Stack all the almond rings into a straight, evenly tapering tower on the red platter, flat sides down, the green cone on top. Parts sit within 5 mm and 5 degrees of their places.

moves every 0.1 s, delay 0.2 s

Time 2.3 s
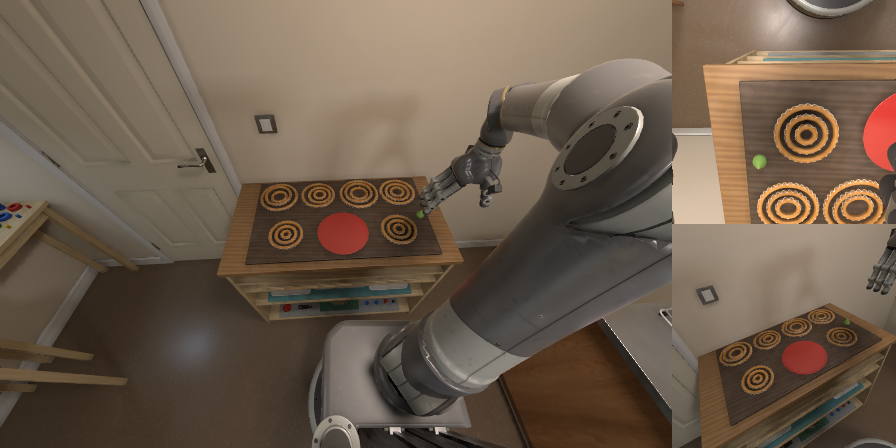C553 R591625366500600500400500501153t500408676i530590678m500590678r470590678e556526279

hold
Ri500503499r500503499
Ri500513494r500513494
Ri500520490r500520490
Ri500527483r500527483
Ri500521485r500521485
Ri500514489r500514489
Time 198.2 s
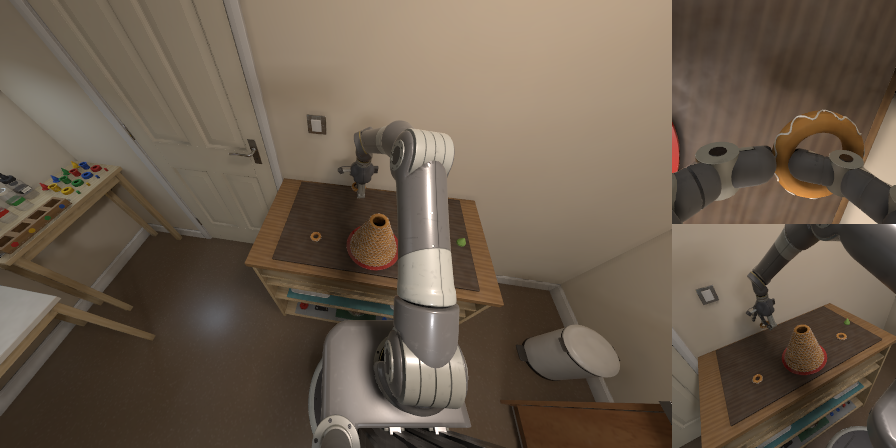C553 R528682439500599513499487599008t500482658i530607670m500513660r470607670e542570344

R509472460t500504498i500495503m500494497r500495502e506463468
R509478457i500493504m500493496r500493504e506465466
R510482455i500492504m500492496r500493503e506468465
R510485453t500505498i500494503r500494503
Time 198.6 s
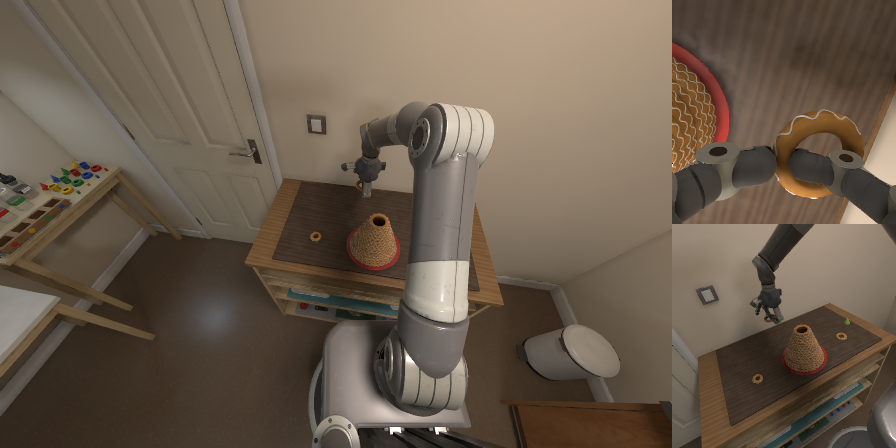C553 R531668423500599514499486599008t500483658i530605671m500513660r470603672e545552331

R511487453i500495502r500496502
R511489452i500496502r500497501
R511491452
R511493454
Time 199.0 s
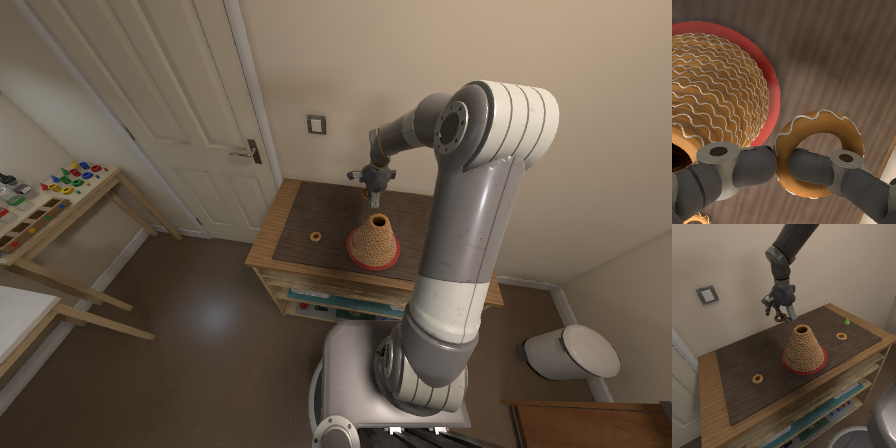C553 R536661403500599514499486599007t500483658i530597675m500513661r470596675e546538314

R510496458
R508499464
R506501472
R504503481
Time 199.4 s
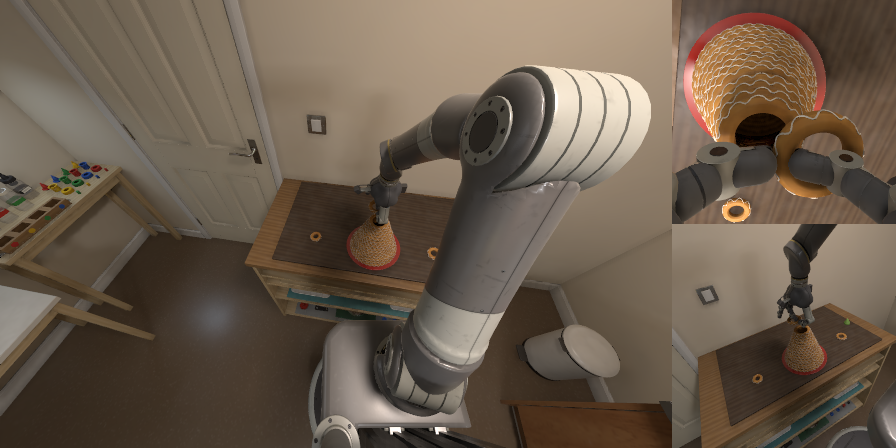C552 R540658383500599514499486599007t500483658i530595676m500513661r470595676e546530298

R503505489
hold
R501501500
R500500500
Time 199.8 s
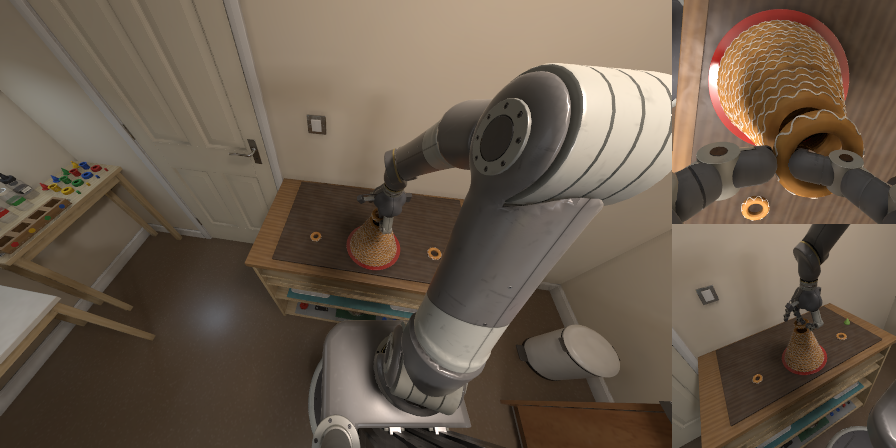C552 R542660375500599513499487599007t500483658i530595676m500513661r470595676e545527291

hold
R500501500
R500505500
R499510500
R499512500
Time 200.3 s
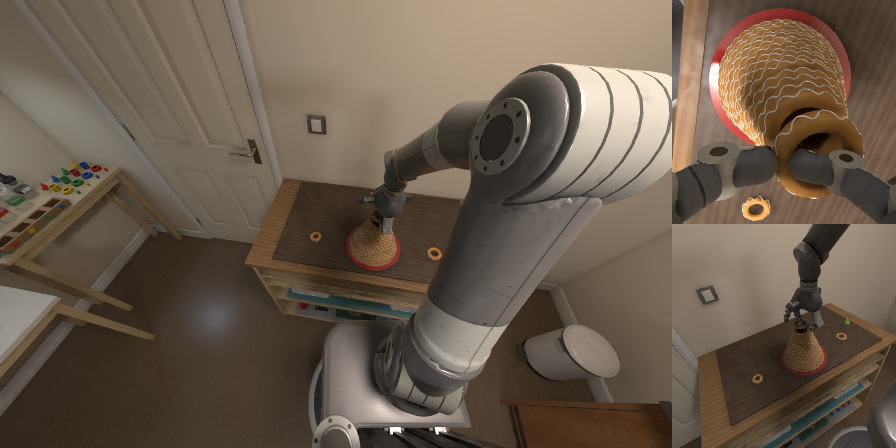C552 R542660376500599513499487599007t500483658i530595676m500513661r470595676e545527291

R500511499
R500508499
R500505500t500504498i500499500m500493497
Rt500501499i500499500m500498499
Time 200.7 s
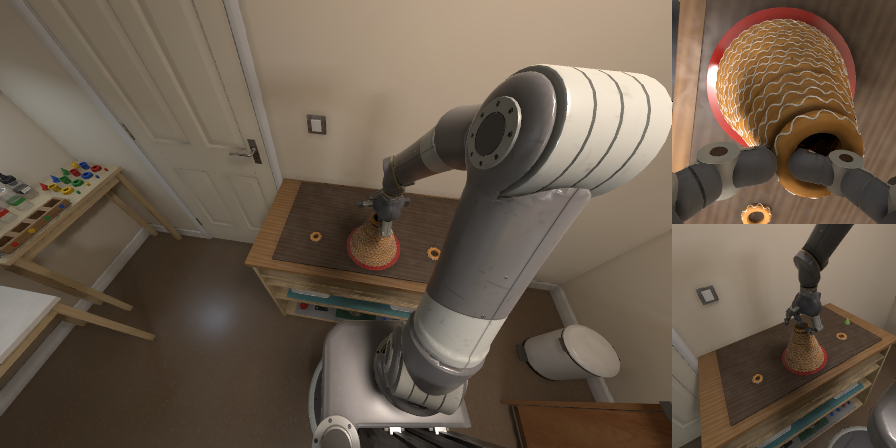C553 R541665375500599513499487599007t500483658i530595676m500513661r470595676e546528295

Rt500499500i500501500m500501500
Rt500498500i500501500m500502500
Rt500496500m500504500
Rt500495500i500503498m500506500r500504498
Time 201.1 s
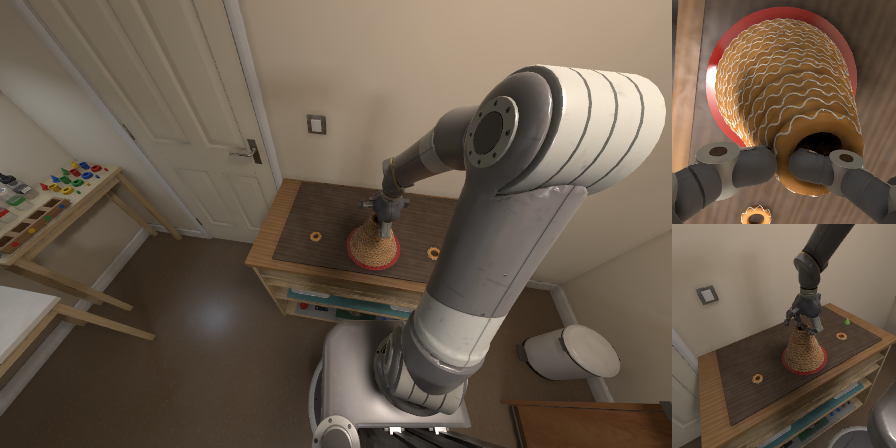C553 R541666376500599513499487599008t500482658i530596676m500514661r470595676e546529296

Rt500497500i500516491r500516491
Ri500519489r500520489
R500498499i500519488m500501499r500516490
R500495500i500514490m500500499r500514490
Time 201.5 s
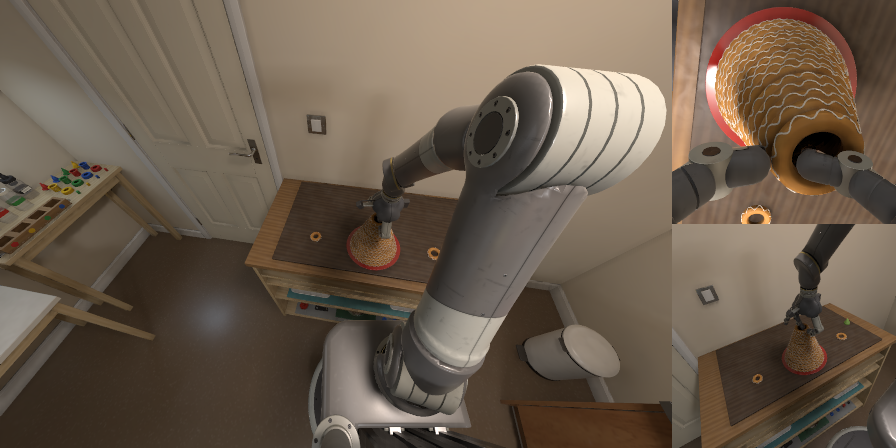C553 R541666376500599513499487599018t500478658i530605671m500519661r470604671e546529296

R500491500i500510492
R500488500r500507495
R504485499r500504497
R509484499i500502498
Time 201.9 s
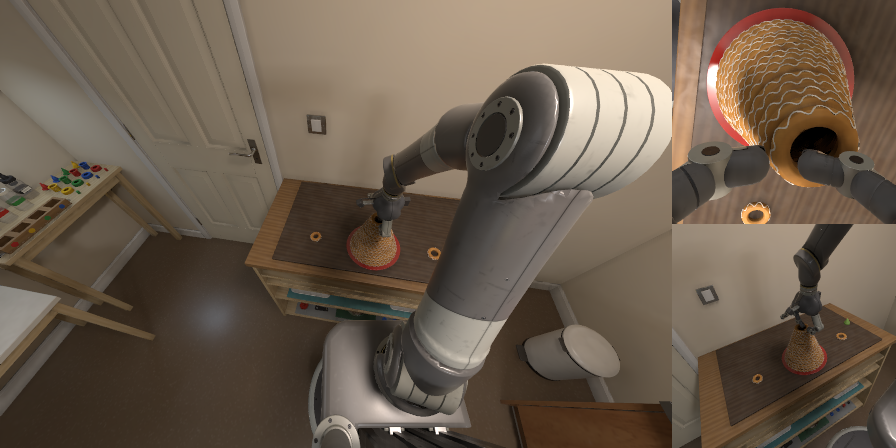C553 R541663375500599513499487599019t500478658i530623659m500520660r470621660e545528294

R520490498r500501499
R531499497
R538510496500501500500i500503497
R541519495
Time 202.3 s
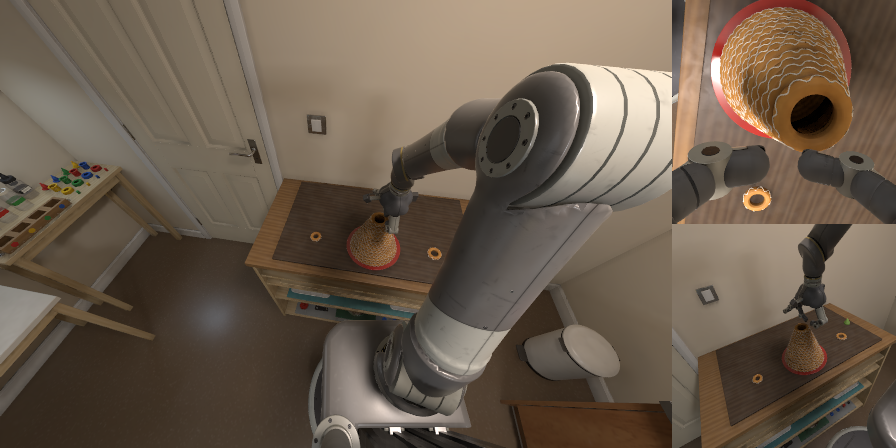C552 R548658375500599513499487599019t500478658i530622659m500520660r470624657e546527290

R542525495
R541528495501500500500
R539529495
R538529495501500499500
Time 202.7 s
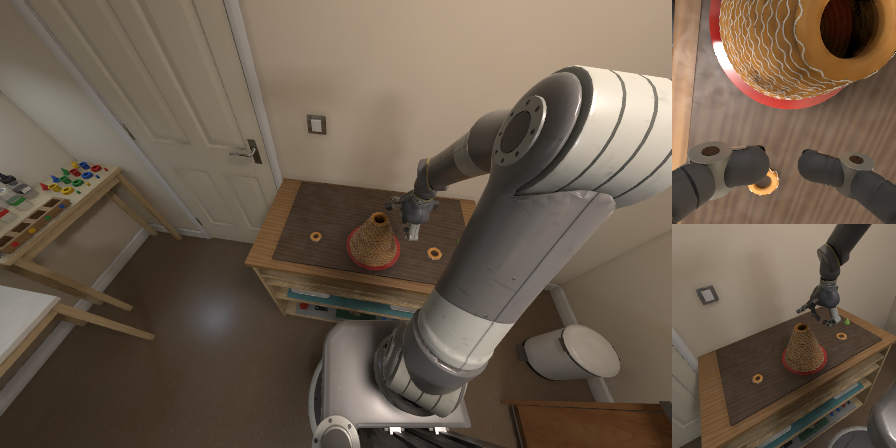C553 R566667373499599513500487599019t500478658i530622659m500520660r470624657e552529293

R538529495502500499500
R538530495
R539530495
R538530496501500499500
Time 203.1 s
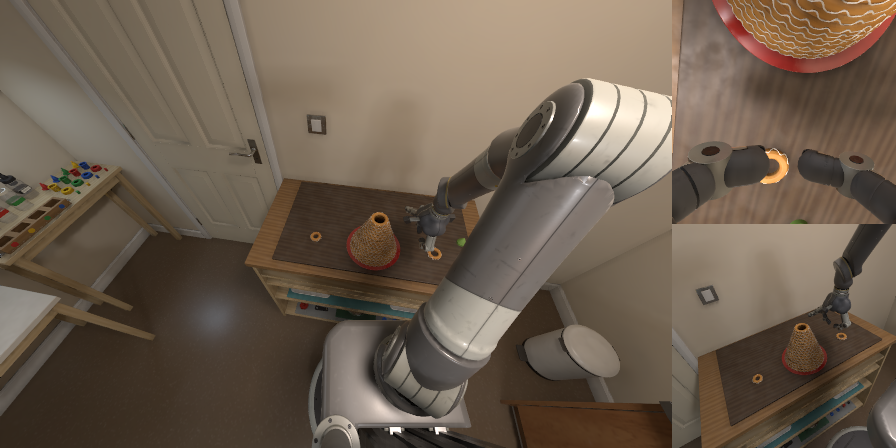C553 R583680370500599515500485599019t500478658i530622659m500520660r470624657e563534300

R536529496
R533527495
R527524496
R520521498
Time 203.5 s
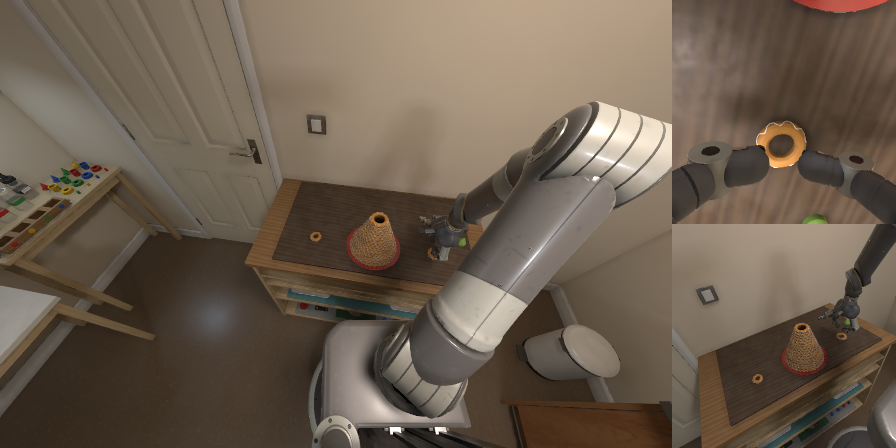C553 R599694368500599516500484599019t500478658i530622659m500520660r470624657e576542306

R512517499
R505512499
R501506499
R500502500
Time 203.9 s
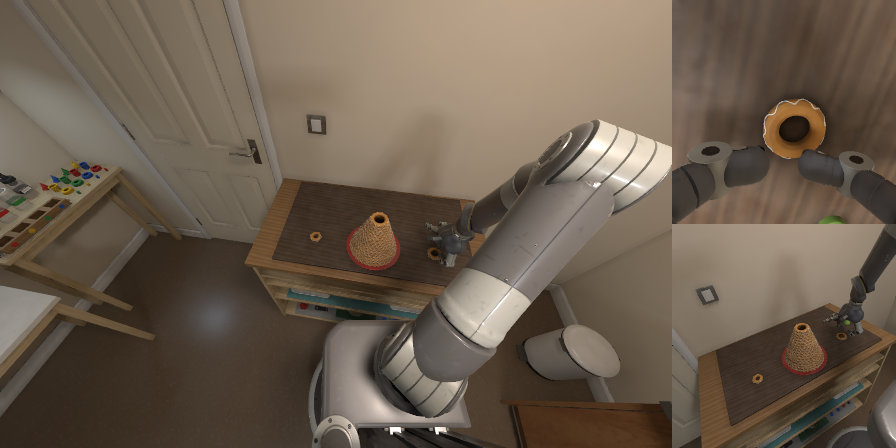C553 R607702367500599516500484599019t500478658i530622659m500520660r470624657e585549309

hold
hold
R499509499
R499518498
R500519499
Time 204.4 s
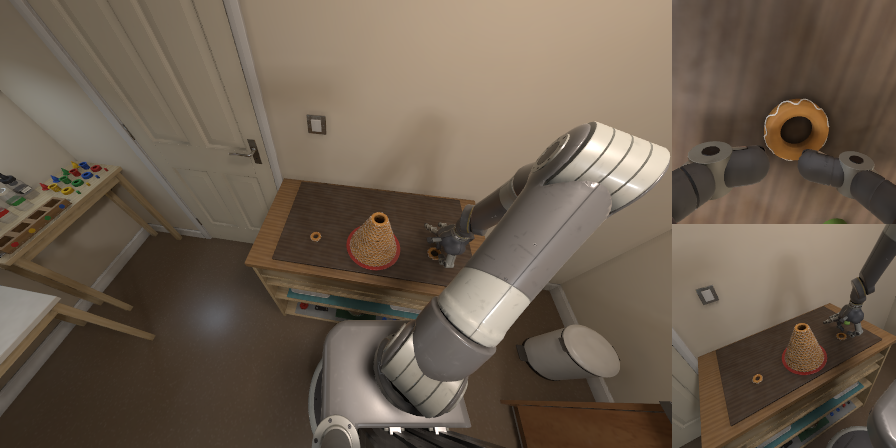C553 R607704367500599516500484599019t500478658i530622659m500520660r470624657e586550310

R501515499
R501511499501500500500
R500509500
R500506500
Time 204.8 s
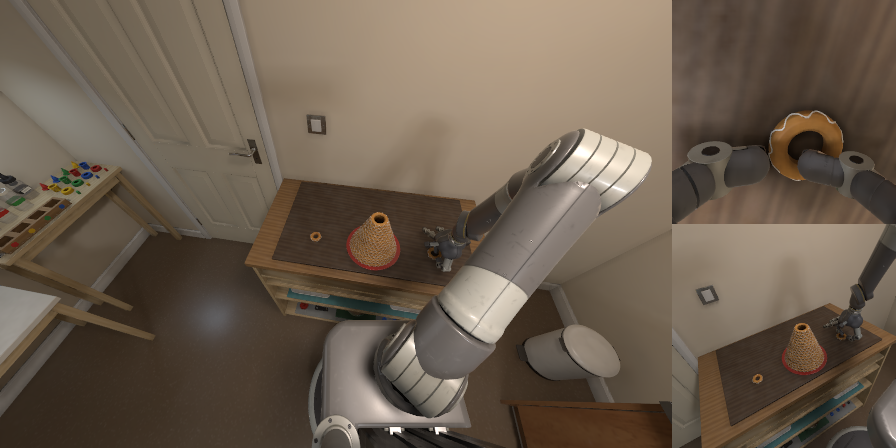C553 R607711367500599516499484599019t500478658i530622659m500520660r470624657e588555314

R500504500t500504500i500503497m500496500
R500502500t500505500m500495500
R500501502m500495500
Rt500503500i500503497m500495500
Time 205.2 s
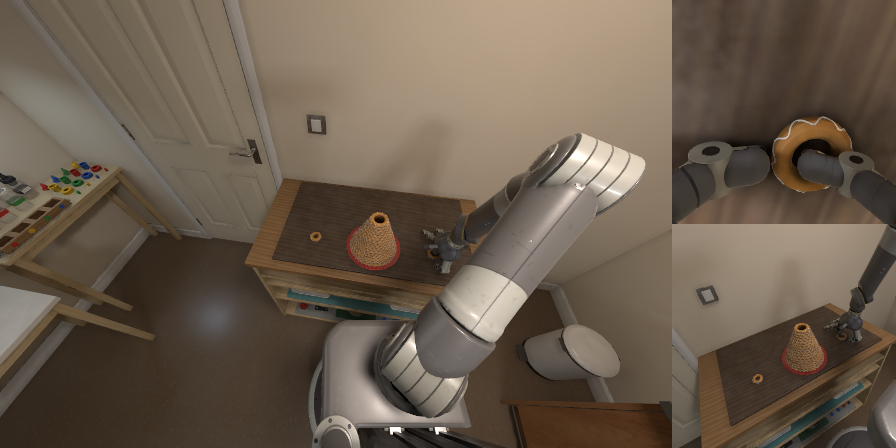C552 R607714367500599517499483599017t500479657i530622659m500519660r470624657e590557315

Rt500503500m500495500
Rt500499500m500499499
Rt500500499i500502498m500497497r500497502
Rt500502498i500498501m500494496r500493506
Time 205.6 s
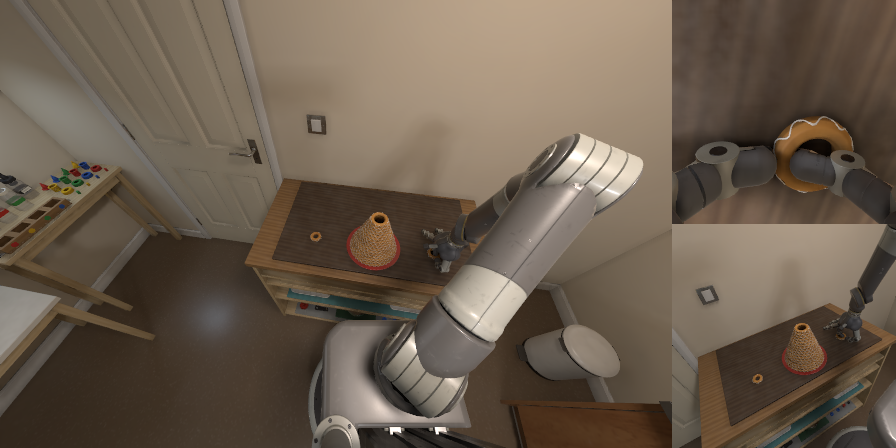C552 R607714367500599517499483599008t500483658i530621660m500514661r470624657e590557315

Rt500503498i500494505m500493496r500492506
Rt500504499i500493505m500492497r500492506
Ri500495504r500492506
Ri500496503r500492505
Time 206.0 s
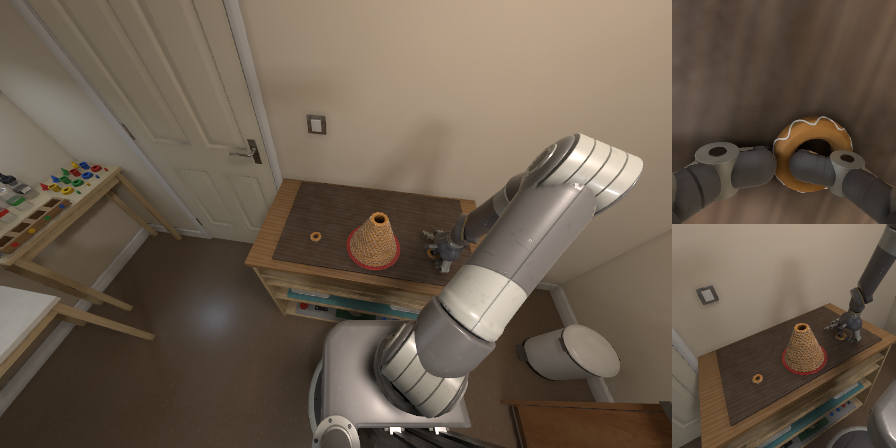C553 R607714367500599517499483599008t500482657i530616665m500514660r470619662e590557315

R500498499t500504498i500494504r500492505
R500496499i500497502r500492505
R500492500t500505498m500492496r500492505
R499489500i500498501r500492504
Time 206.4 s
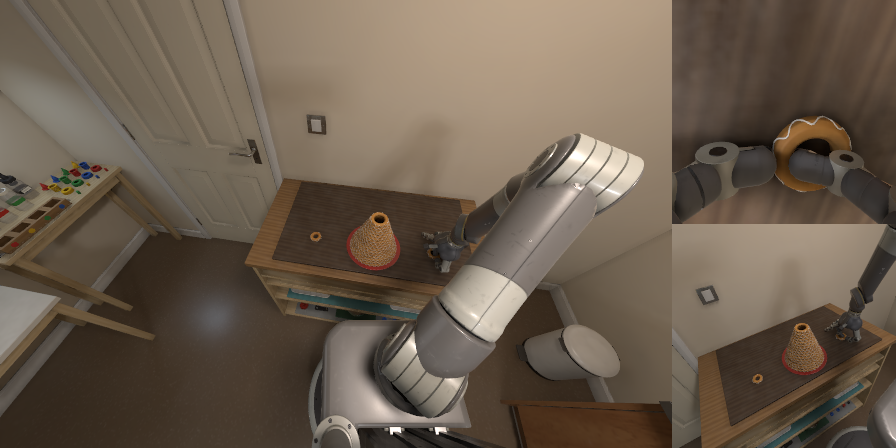C553 R607714367500599517499483599008t500482658i530610669m500513660r470609668e590557315

R500486501r500492504
R500484501i500498501r500493504
R496482500i500497502m500491495
R492479501
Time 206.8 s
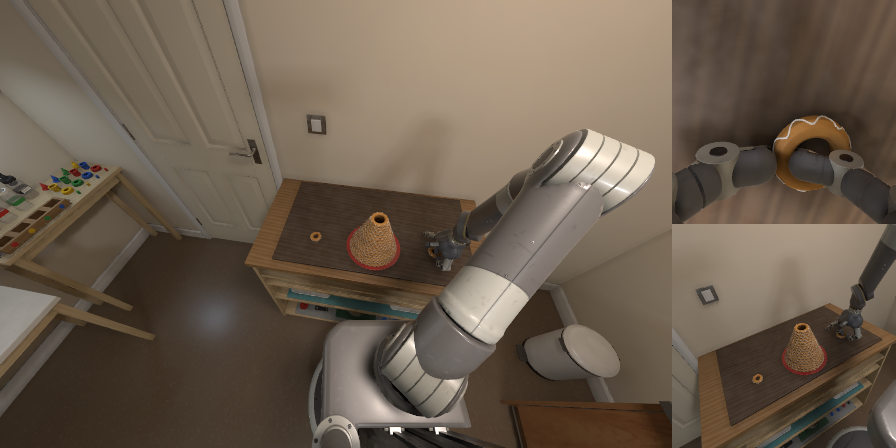C553 R607709367500599517499483599008t500483658i530606671m500513661r470599674e588554313

R484474502
R477469504i500500499
R471465504
R467463505i500499500
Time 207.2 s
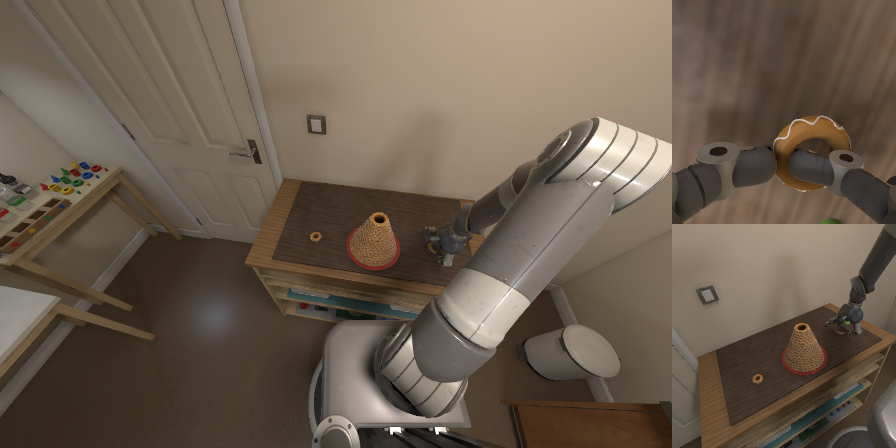C553 R603700368500599517499483599008t500483658i530603673m500513661r470595677e582547308

R465463505i500495503
R464464505
R463465505
R462466505
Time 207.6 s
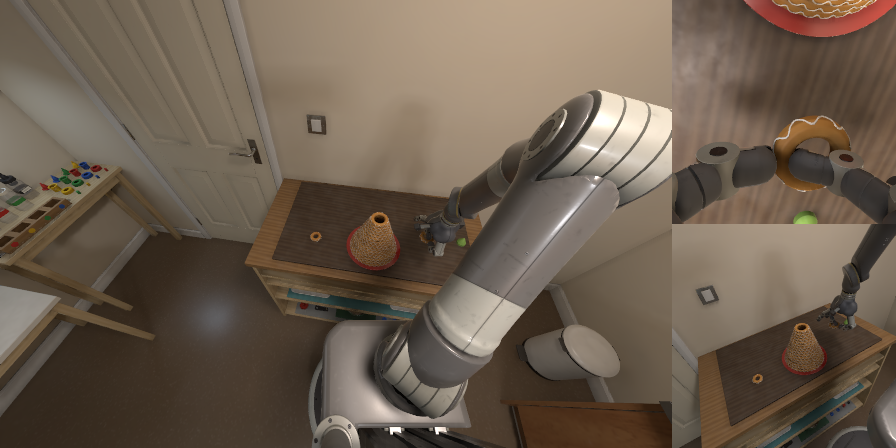C553 R589683370501599517499483599008t500483658i530602673m500513661r470595677e568536302

R462467506
R461468506
R459470506
R458472506
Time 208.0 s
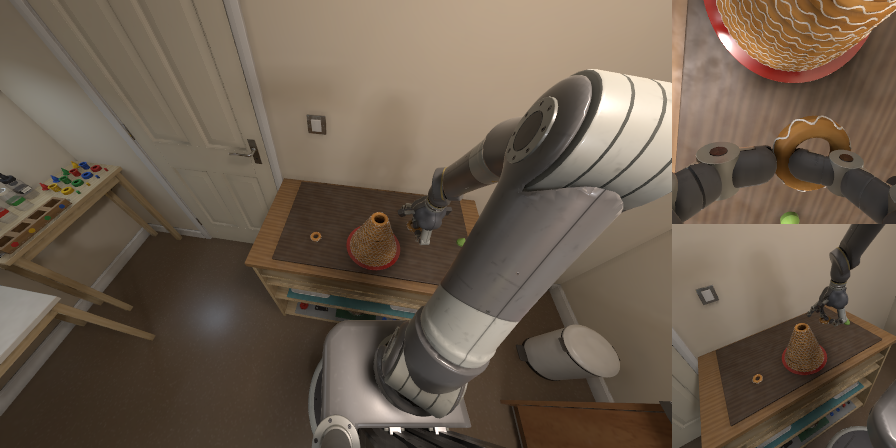C552 R573668372501599517499483599008t500483658i530598676m500513661r470595677e555529293

R458476507
R459482506
R465493505
R472503504
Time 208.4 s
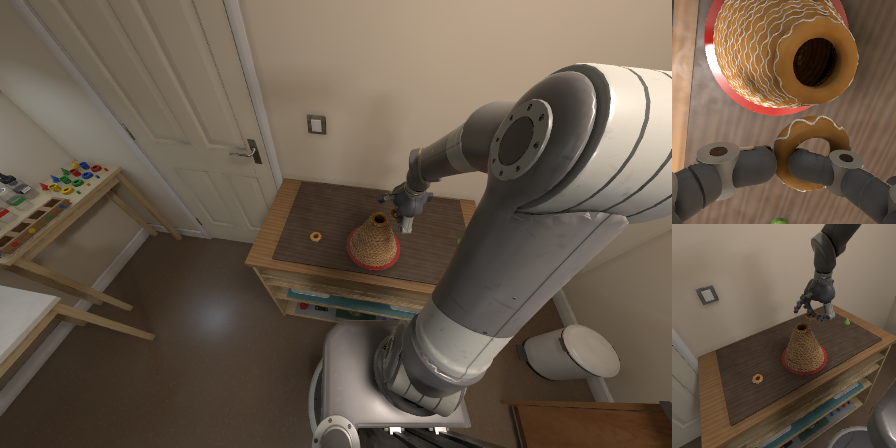C552 R554655375501599517500483599008t500483658i530598676m500513661r470595677e546526286

R484508503
R493510501500500501500
R498506500
hold
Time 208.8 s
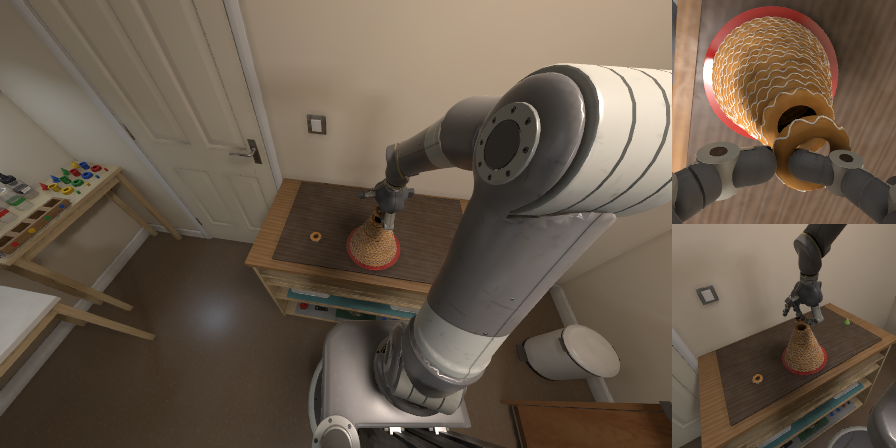C553 R542655377501599517499483599008t500483658i530598676m500513661r470595677e544526287

R500500500
hold
R501501500
R501506499
R500511499e505502507
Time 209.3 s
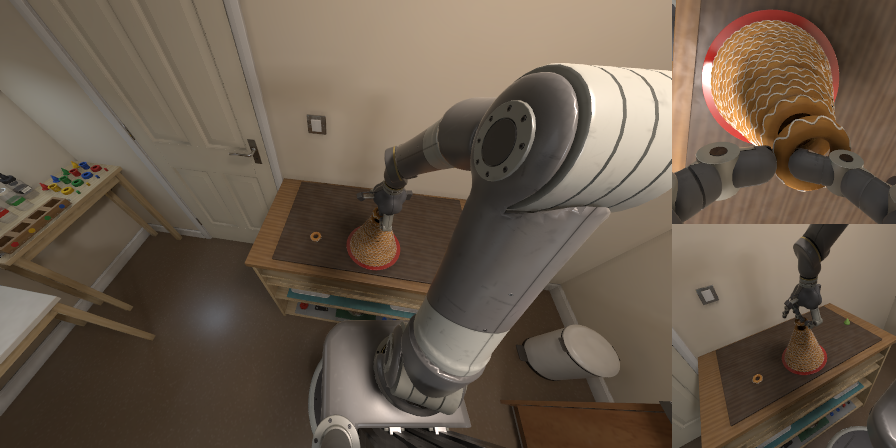C553 R541657377500599517500483599008t500483658i530598676m500513661r470595677e544526289

R500512500e506503508
R501510500
R501508499
R500506500t500504498m500493496
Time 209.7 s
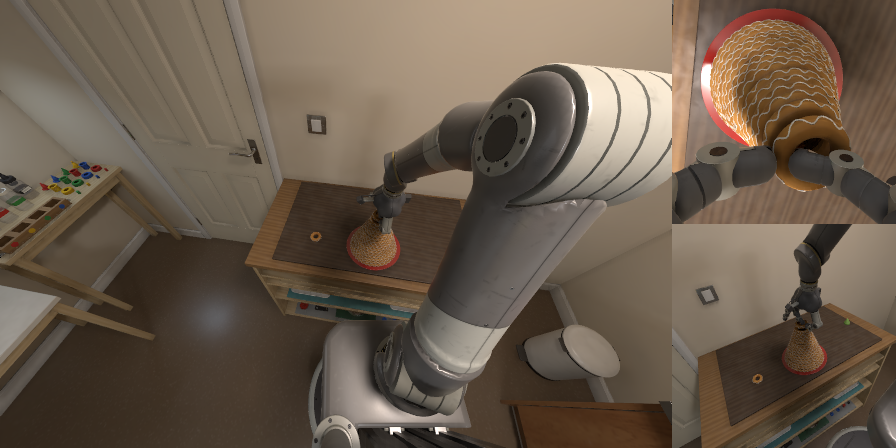C553 R541661377500599517500483599008t500483658i530598676m500513661r470595677e545527291

R500502500t500501500m500498499
Rt500499500m500501500
Rt500498500m500502500
Rt500496500m500504500
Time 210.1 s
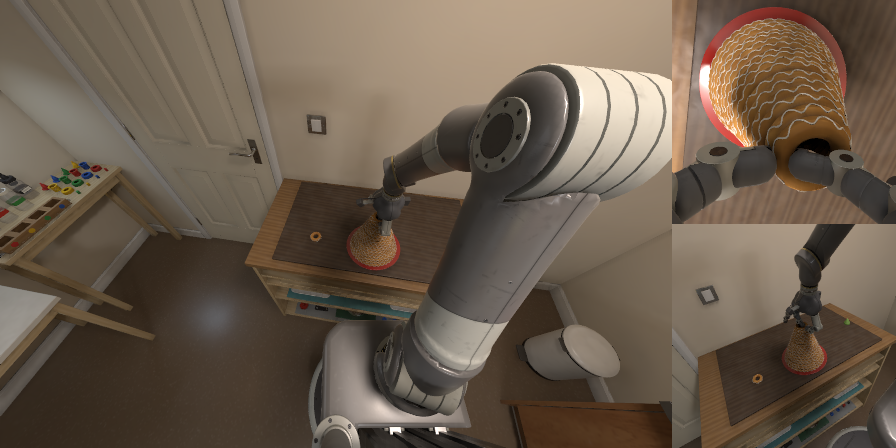C553 R541663376500599517500483599008t500483658i530598676m500513661r470595677e546528293

Rt500495500i500503498m500506500r500504498
Rt500497500i500514491r500517491
Rt500499500i500520487m500502500r500522486
R500498500r500520486
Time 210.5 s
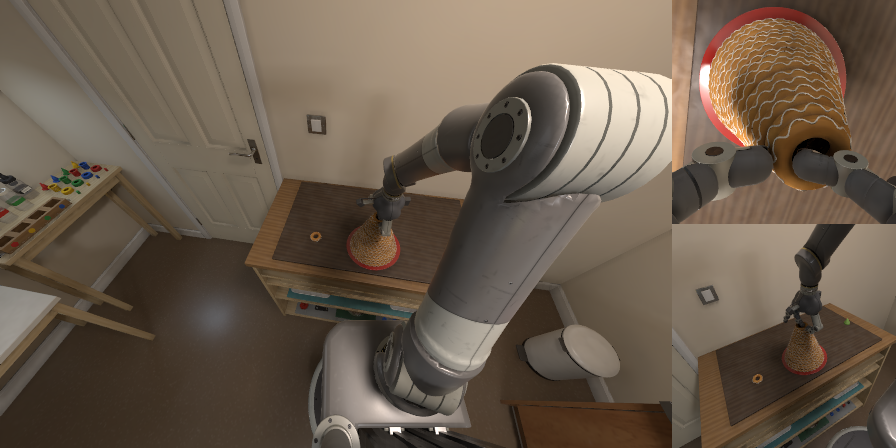C553 R541663376500599517500483599015t500479658i530598675m500517661r470595676e546528293

R500495500i500513490m500500499r500514490
R500491500i500508493r500509493
R500488500i500506495r500505496
R497486501
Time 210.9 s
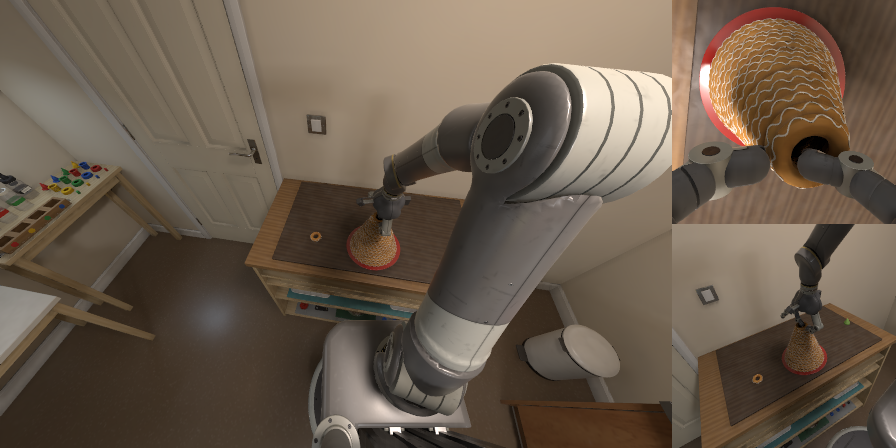C553 R541662376500599517500483599018t500478658i530618662m500519661r470619661e546528292

R491484502
R480490504r500501499
R469501507
R462513510
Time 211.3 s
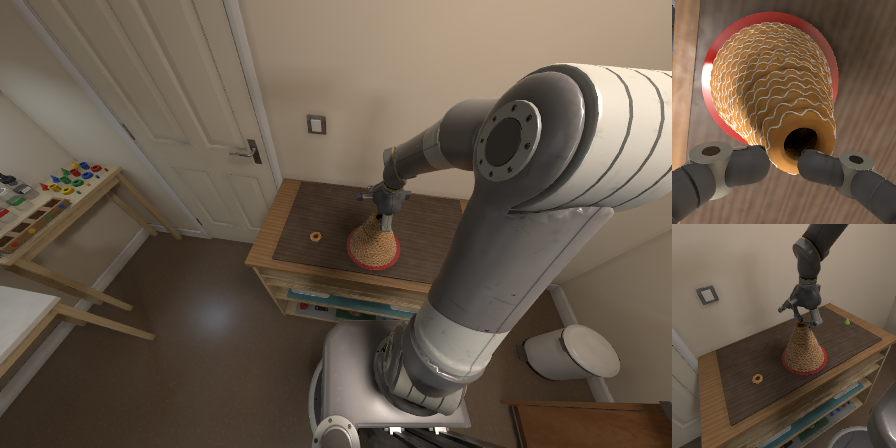C553 R540656377500599517500483599018t500478658i530624657m500519660r470624658e544526288

R459522510
R459526509
R460529508
R462531508
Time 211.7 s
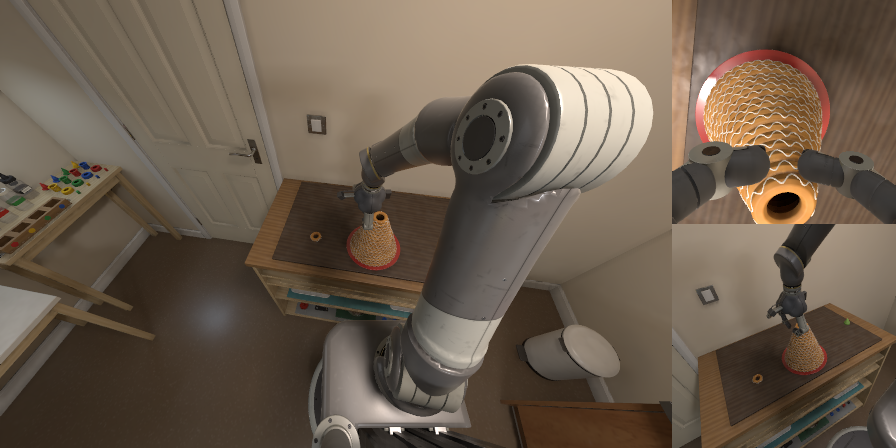C553 R524661381500599516500484599018t500478658i530624657m500519660r470625657e541529296

R463531509
R463531508
R463532508
R463532508
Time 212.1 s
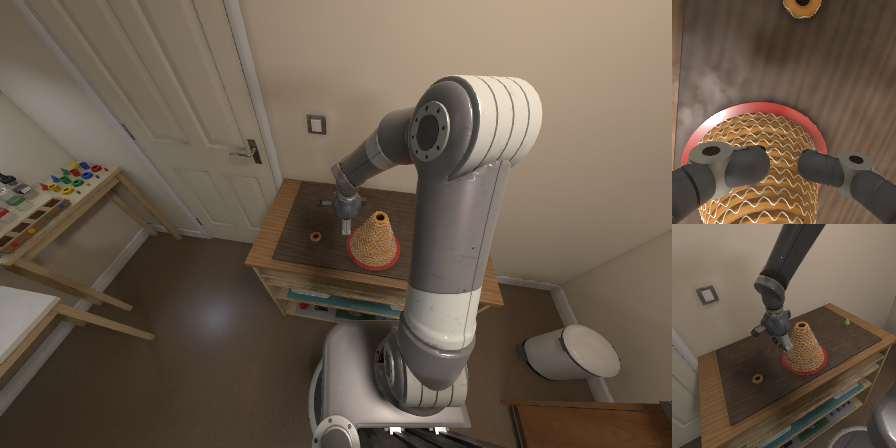C553 R507674385500599516500484599018t500478658i530624657m500519660r470625657e535536310

R464532508
R466530508
R467529507
R473526506
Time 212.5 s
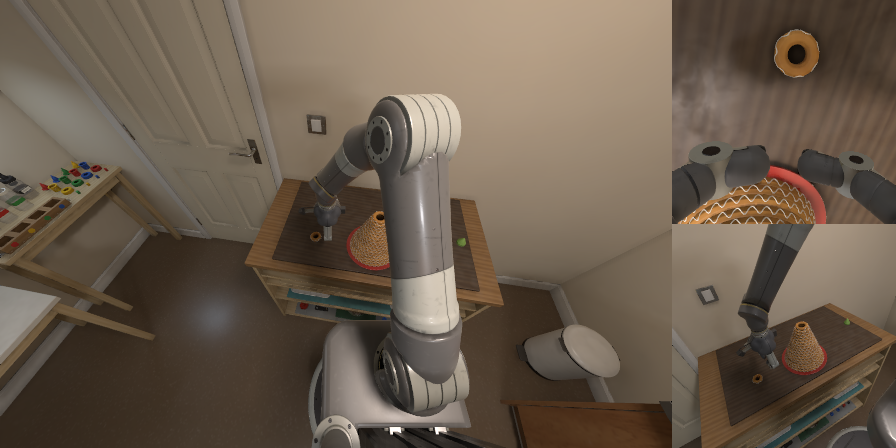C553 R490689389500599516500484599018t500478658i530624657m500519660r470625657e524545322

R480522504
R489516503
R496512502
R498507500
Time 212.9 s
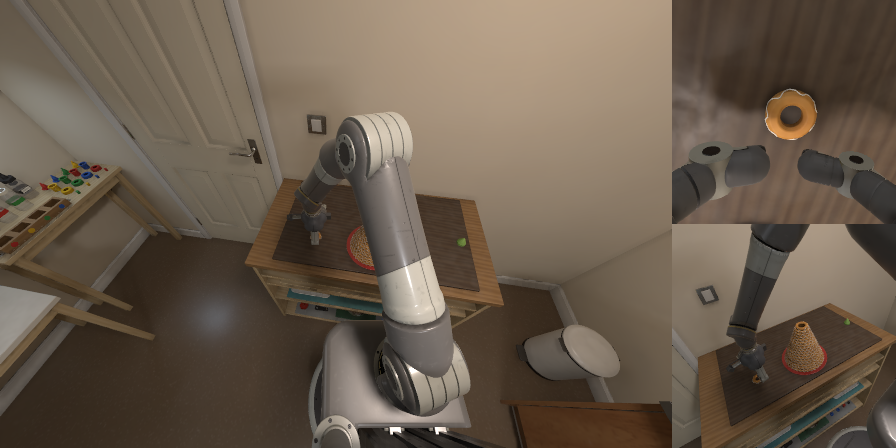C553 R478700391500599516500484599018t500478658i530624657m500519660r470625657e514555329

hold
hold
R501499500
hold
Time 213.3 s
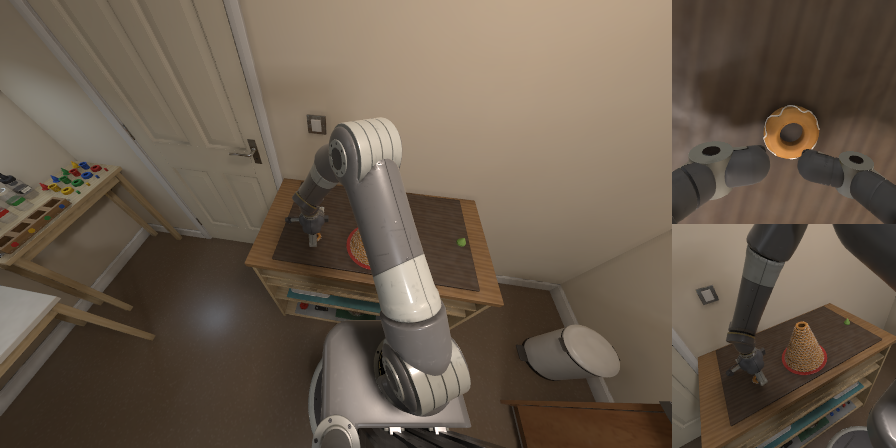C553 R477704392500599516500484599018t500478658i530624657m500519660r470625657e511557331

hold
R500509499
R500517498
R501519498
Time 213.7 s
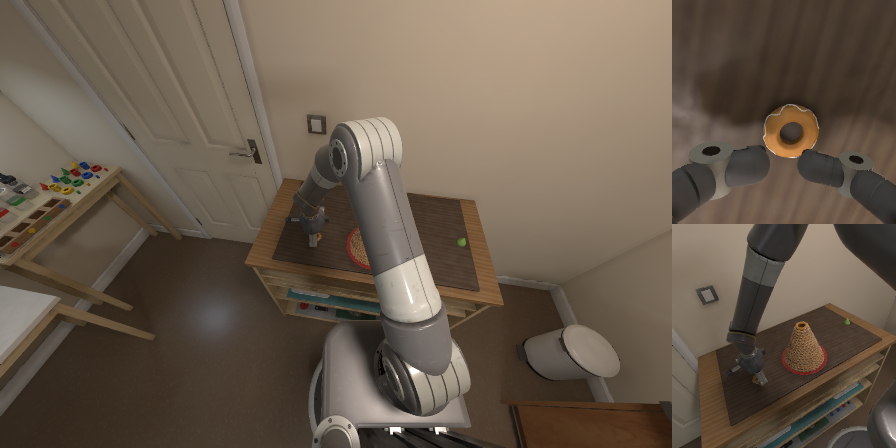C553 R477704392500599517500483599018t500478658i530624657m500519660r470625657e512557331

R501515499
R500511500e499508506
R499509500
R500507500
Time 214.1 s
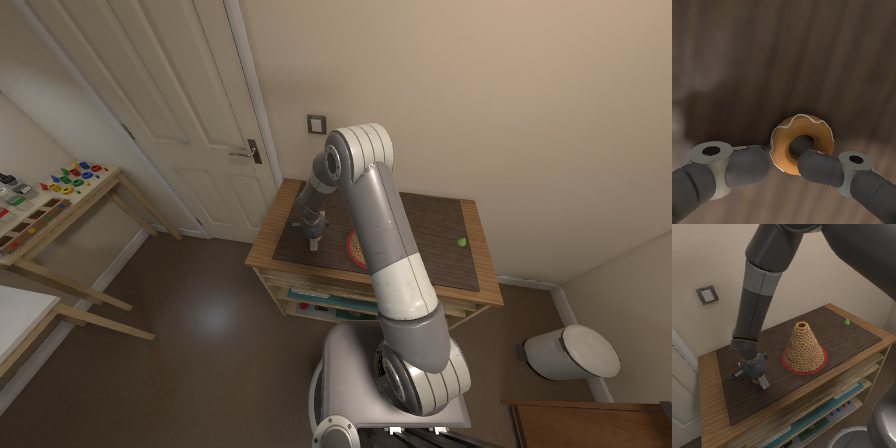C553 R477711391500599516500484599018t500478658i530624657m500519660r470625657e509562333

R501504500t500504500m500496500
R501502500t500505500
R500502502m500496500
Rt500503500m500495500
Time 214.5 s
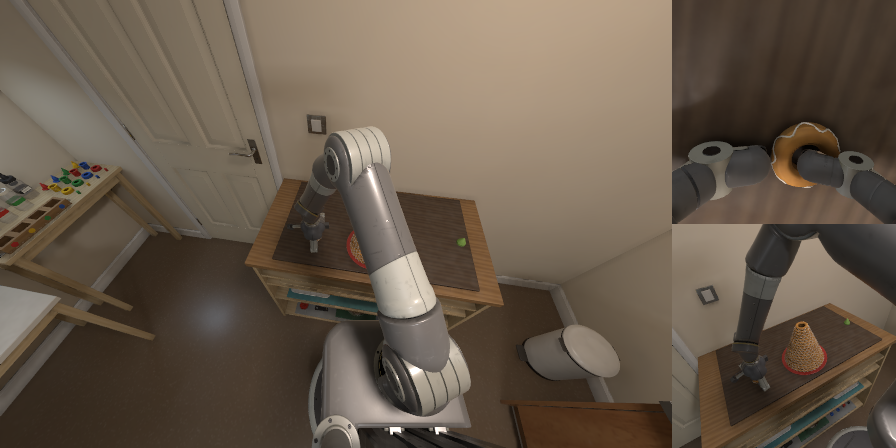C552 R477714391500599517500483599016t500479658i530624657m500519660r470625657e509564335

Rt500503501
Rt500498500m500499500
Rt500500499i500498502m500497498r500498502
Rt500502498i500493506m500494496r500493506
R501501499t500503498m500493496r500493506
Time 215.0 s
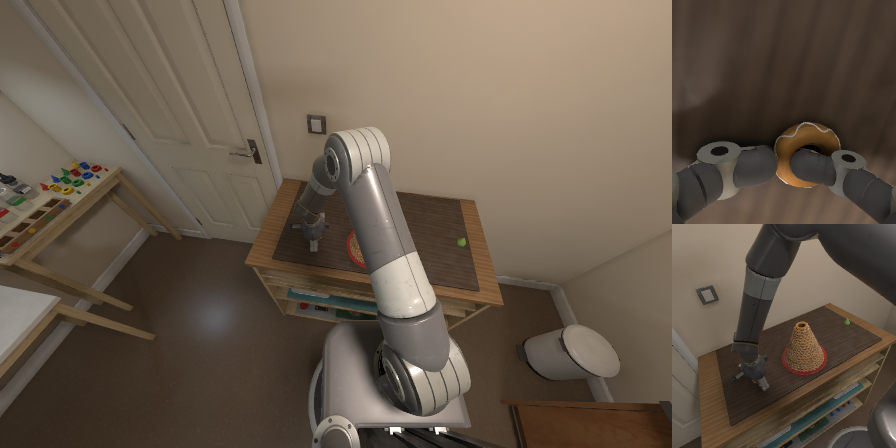C552 R477714392500599517500483599009t500483658i530624657m500515661r470625657e509564335

Ri500492506r500492506
Rt500504498i500492506m500492496r500492506
Ri500492506r500492506
R500499499i500492505r500492505
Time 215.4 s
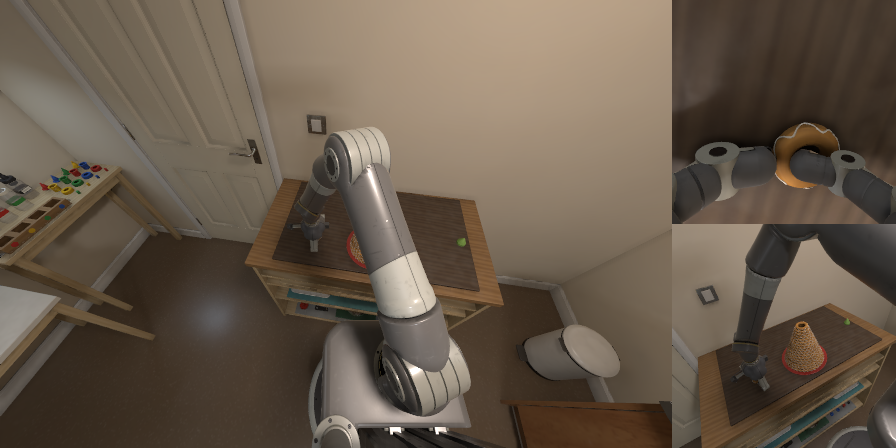C552 R477714392500599517500483599009t500483657i530617663m500514660r470617663e509564335

R500496499i500492505r500492505
R500492500i500492505r500492505
R500488500i500492504r500492505
R500486500r500493504
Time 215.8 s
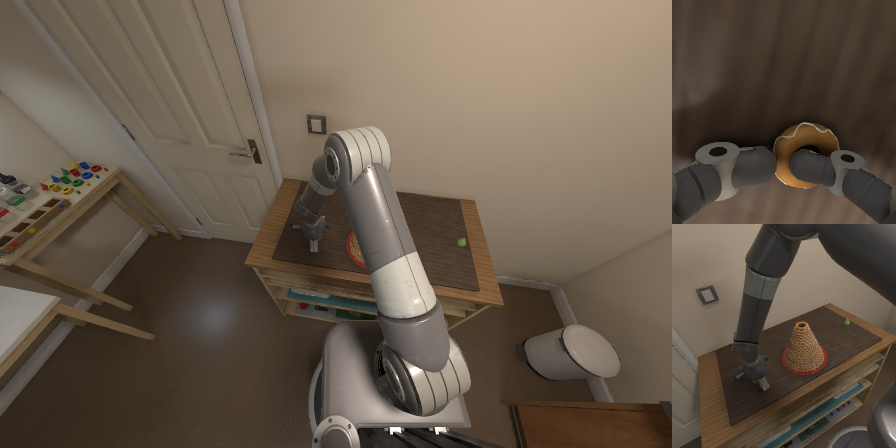C553 R477713391500599517500483599008t500483657i530607670m500514660r470607670e509563335

R501484501
R504481500i500495502
R508478498
R515473496
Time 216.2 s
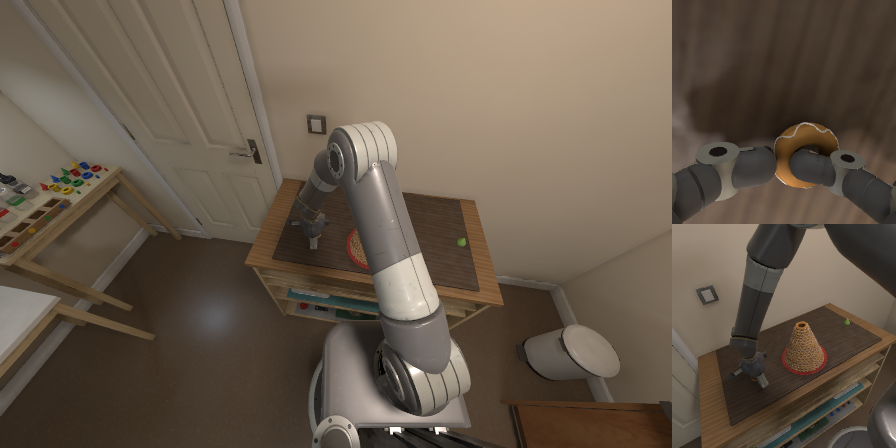C553 R477708392500599517500483599008t500483657i530599674m500514660r470599675e511559332

R522468496
R528464495r500498500
R532462493
R535461493r500498501
